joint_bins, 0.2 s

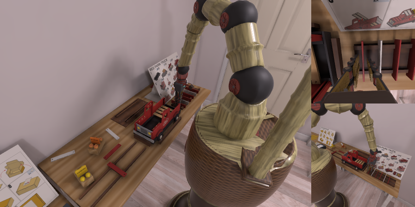R joints 58 41 36 82 0 20 -43, 331 -473 36, 0 0 -100, -26 -96 0, 22. Torso joints 423. Base. Camera 178 557 799, 25 -76 -60, -95 -32 1

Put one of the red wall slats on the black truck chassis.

128 128 128 128 128 129 128 0 128 128 128 128
